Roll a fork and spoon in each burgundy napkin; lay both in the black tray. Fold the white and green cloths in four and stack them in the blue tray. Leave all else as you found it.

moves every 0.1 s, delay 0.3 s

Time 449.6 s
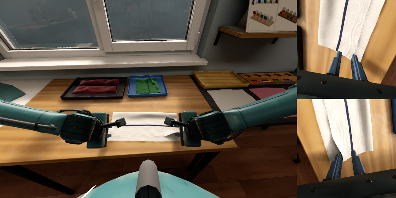C542 R529602317484586548499451587024e606523291 L457602317499587549501549413024e385531287 E500541

R498493506495491495500 L504493495496490497500
R498494509495489494500 L505495497496489497500
R498493511495489495500 L505495498496488497500
R498494511496489495500 L505495497497488496500
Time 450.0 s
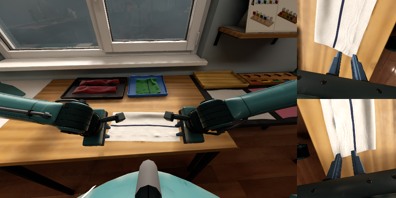C542 R528598316486592537492462592024e605518291 L458598313499592539507539408024e386529288 E500541

R498494511496489495500 L505495497497489496500
R498494511495489494500 L505495498496489496500
R498494511495489494500e489492505 L506495498496488497500
R498494511496489495500e490492504 L506495497497488497500
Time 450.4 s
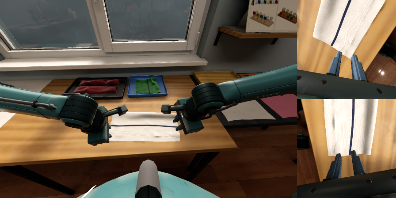C542 R527595320488595528474469592024e602515292 L460596312498594534526533409024e388528290 E500541

R499494511496489495500e491496505 L505495497497489496500
R499493511495488495500 L505495498497489496500
R498494511496489495500 L505495498497489497500
R499497507498494497500 L504497498498493498500
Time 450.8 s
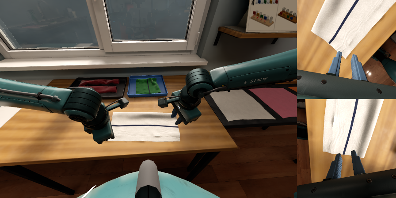C542 R527592325492598520457479588024e598512294 L462594311497596528543527414024e390527291 E500541

R500499502499498499500
L500500500
R500500500
hold
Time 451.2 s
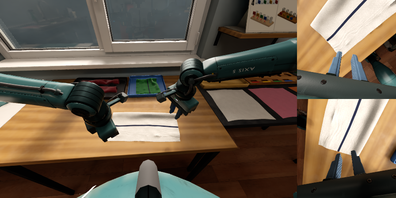C542 R526590329495599514445486582024e595512296 L464592310498597525555522419024e391527292 E500541

hold
R499497505498495497500 L502498499498495498500
R498495510496490495500 L505496498497490497500
R497496512496489496500 L508496498497488497500
R496498513496489497500 L510498498498488497500
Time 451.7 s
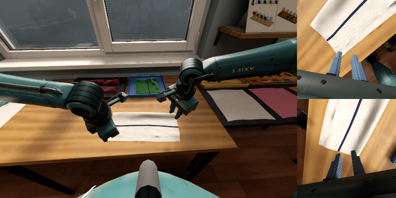C542 R526589330496599513442488581024e594512296 L464592310499597524558520421024e391527292 E500541

R493499515496488499500 L512500499499488497500
R491500515496487500500 L513501500499488498500e514496510
R492501515496487500500 L513501500499488498500
R492501516496488500500 L513501500499488498500
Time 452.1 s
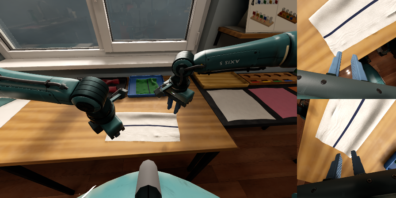C542 R524588336499600506428495570024e589514300 L469591309499598520572514432024e394527295 E500541

R491502515496488500500 L513501500499487498500
R491502515496487500500 L514501499499487497500
R492501515496487500500 L514501499499488497500
R491501515496488500500 L514502500499488498500
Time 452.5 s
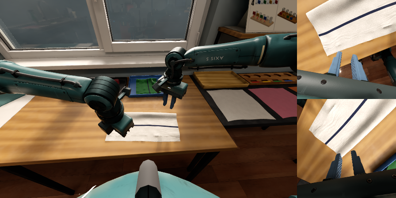C542 R520589342499600499416499555024e583517304 L475591309499598518584511447024e401526299 E500541

R489501515496488500500 L514502500499488498500
R487502513497487500500 L514501500499488498500
R482503508497487501500 L513501500499488498500
R477504504497488501500 L513501499500488498500
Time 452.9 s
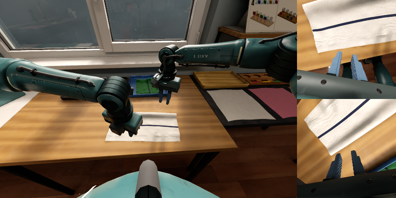C542 R516589349499600492407502537024e574522308 L481592309499599517593507464024e407527303 E500541

R475505502498489501500 L512501499500489498500
R477505501498490501500 L511501500499490498500
R480504501498491502500 L510501500499491498500
R482503501499492502500 L508501500500492498500
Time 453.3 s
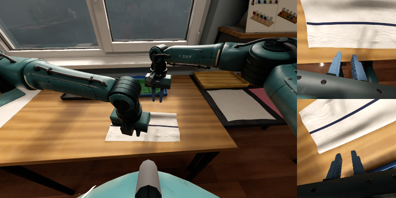C542 R505591352500599487402502517024e563526311 L487592308499599515599504483024e413527306 E500541

R485502501499494501500 L507501500500494498500
R488502500499495500500 L506500500499495499500e506496501
R490502500499496501500e488501500 L505500500499496499500e505497501
R493501500500497501500 L504500500500497499500
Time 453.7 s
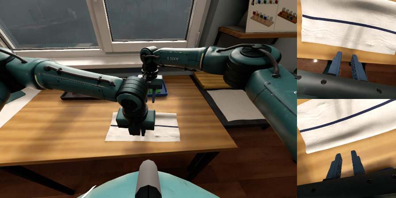C542 R498592352500599485400501507024e555529311 L490593308500599515600501494024e416528307 E500541

R496500501500498500500
hold
hold
hold
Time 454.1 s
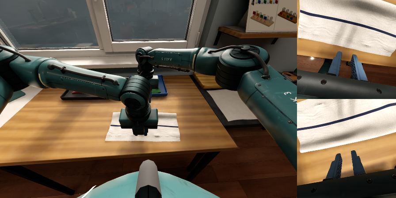C542 R495593352500599484400500502024e551529311 L492593308500599514600500498024e418527307 E500541

R500502498500500500508 L500502501500500500508
R499505497 L501505502
R499508495 L501508504
R499509493 L501510505
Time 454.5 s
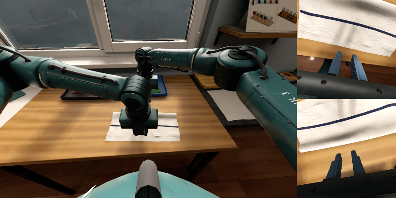C542 R495593352500599484400500502024e551529311 L492593308500599514600500498025e418527307 E500541

R498510492 L501511506
R498511492 L501511506
R499511492 L501512506
R499511493 L501512505
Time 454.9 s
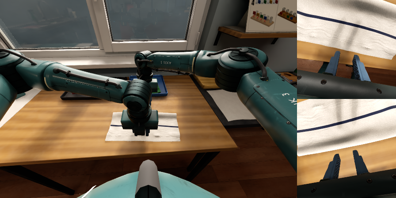C542 R494597349500599484400500502032e552530311 L493597311500599514600500498032e418530308 E500541

R499511495 L501512505
R499512496 L501512504
R500512497 L501512502
R500512498 L500512501
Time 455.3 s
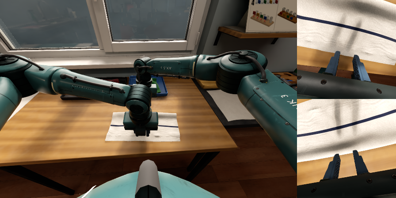C542 R494602346500599484400500502032e553532312 L493602313500599514600500498032e419533309 E500541

R500510499 L500509501
R499507500 L500506501
hold
R500501500 L500501500
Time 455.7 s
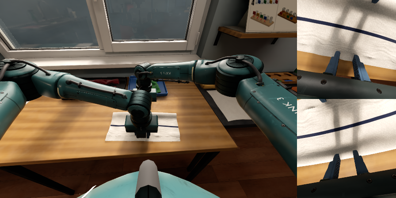C542 R494607345500599484400500502032e553535312 L493607314500599514600500498032e420536309 E500541

hold
hold
R500501498 L500501499
R500502497 L500502498
hold
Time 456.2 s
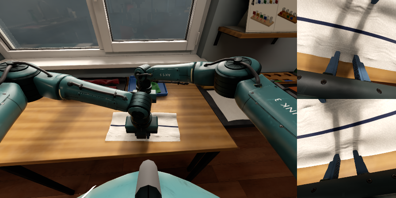C542 R494608345500599484400500502032e553535312 L493608314500599514600500498032e420537309 E500541

hold
hold
R500502500 L500502500
R500506500 L500506500
R500508499 L500507500
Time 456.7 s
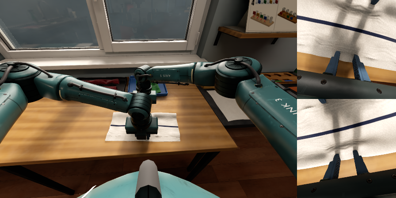C542 R494608344500599484400500502032e554535312 L493609313500599514600500498032e420537309 E500541

R500507499 L500506500
L500505500
R500505499 L500504500
hold
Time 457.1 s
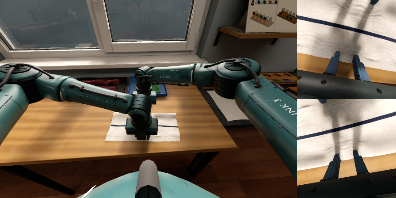C541 R494609345499599485400500502031e554536312 L493610314500599514600500498032e420538309 E500541

R500504499 L500503500
hold
R500503500
hold
hold
L500502500
R500504499
R500504499500500500500 L500503500
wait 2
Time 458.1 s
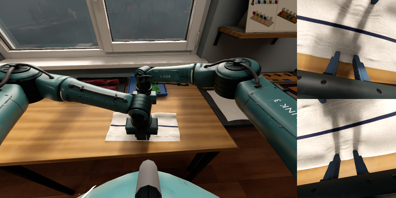C542 R494609345500599484400500502031e554536312 L493610314500599514600500498032e420538309 E500541

R500504499499500499492 L500503500500500500492
hold
R501503499
R502503500500500500492 L499503500499500500492
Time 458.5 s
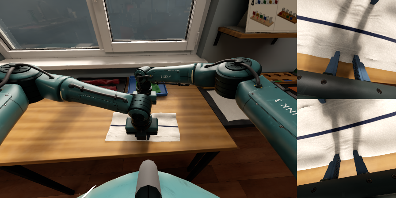C541 R494609345499599485400500502030e554536312 L493610314500599514600500498029e420538309 E500541

R501504500
R501504500499500499493 L500503500500500500493
hold
R501504499500500500497 L499503500500500501497
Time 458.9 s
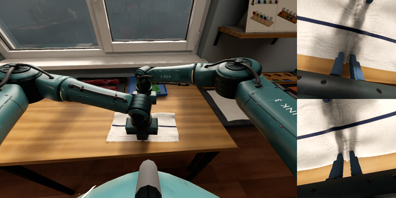C541 R494609345499599485400499502016e554536312 L493610314501599514600500498016e420538309 E500541

hold
R501503500499500499497 L500503500499500500497
R501504500499500499500
hold
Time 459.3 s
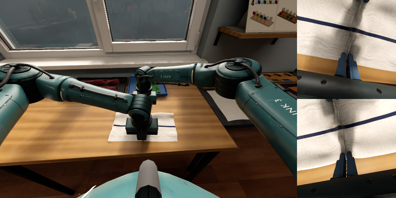C541 R493609345499599485400499502004e554536312 L493610314500599514600500498004e420538309 E500541

hold
hold
R501503500
hold
R501504500
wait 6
R501503500
hold
R501504500
hold
hold
hold
hold
R501501500 L500501500
R501498500 L500498500
R501494500 L500494500
R500490500 L499490500
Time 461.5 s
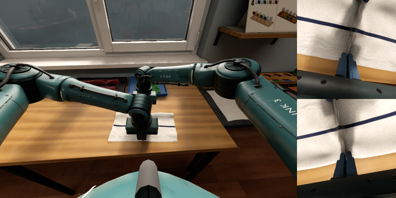C541 R494609345499599484400500502003e554536312 L493610314500599514600500498002e420538309 E500541

R500487500 L499487500
R500485500 L500485500
R500483500 L500483500
R500482500 L500482500
